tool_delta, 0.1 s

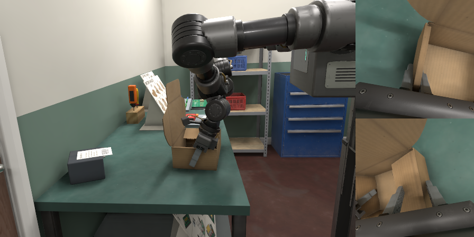R 98 321 1042, -48 85 -21, 20 34 92, 50. L 40 368 829, -40 91 9, 23 0 97, 9. Base. Camera 396, -1 24 97, 100 4 0

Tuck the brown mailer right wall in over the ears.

R498501509486500494499 L499500504499502501491 B500500500
